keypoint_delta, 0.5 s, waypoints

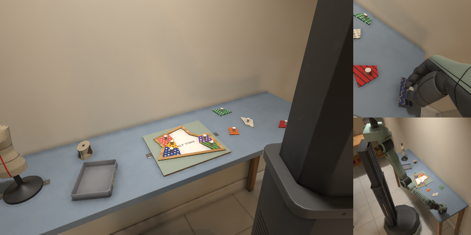R 584 498 868, 0 100 0, -30 0 95, 5, tips 20 45 149, 31 69 150, 9 69 150, -13 48 78. Base. Camera 552, -2 51 86, 100 5 0

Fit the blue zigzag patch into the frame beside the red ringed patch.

R340477482491500504511500497t500502500i500499499m500499500r500500500 B500500500
